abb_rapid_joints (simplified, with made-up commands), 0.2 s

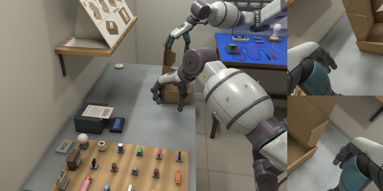R joints 37 54 -24 122 49 -71 17, 607 -259 937, -1 0 -100, 91 42 -1, 69, tips 21 13 153, 30 102 155, 6 103 154. L joints 26 50 -16 130 45 -75 16, 550 245 934, 0 0 -100, -91 42 0, 70, tips 21 -12 153, 30 -103 154, 6 -103 154. Torso joints 514. Base. Camera 428 1003 1467, 24 -80 -55, -96 -29 -1
T_ROB_R: MoveAbsJ [36.8,53.6,-24.4,122.1,49.1,-71.0,17.0], v10, fine, tool0;
T_ROB_R: g_MoveTo 69.3;
T_ROB_R: Set_thumb [20.8,13.1,153.5];
T_ROB_R: Set_index [30.2,102.5,154.9];
T_ROB_R: Set_middle [5.9,103.1,154.4];
T_ROB_L: MoveAbsJ [26.2,50.1,-15.6,130.1,45.1,-75.5,16.5], v10, fine, tool0;
T_ROB_L: g_MoveTo 70.5;
T_ROB_L: Set_thumb [21.5,-12.4,152.9];
T_ROB_L: Set_index [30.2,-103.1,154.3];
T_ROB_L: Set_middle [5.9,-103.4,154.2];
Set_torso [514.0];
Set_base [0.0,0.0,0.0];

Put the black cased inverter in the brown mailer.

T_ROB_R: MoveAbsJ [36.7,53.7,-24.3,122.1,49.2,-70.8,16.9], v80, fine, tool0;
T_ROB_R: g_MoveTo 69.1;
T_ROB_R: Set_thumb [20.9,14.1,153.2];
T_ROB_R: Set_index [30.1,102.7,154.9];
T_ROB_R: Set_middle [6.0,103.7,154.4];
T_ROB_L: MoveAbsJ [26.4,50.0,-15.8,130.2,44.9,-75.6,16.6], v200, fine, tool0;
T_ROB_L: g_MoveTo 70.3;
T_ROB_L: Set_index [30.1,-103.1,154.2];
T_ROB_L: Set_middle [5.9,-103.1,154.1];
Set_base [22.2,28.1,-2.1];
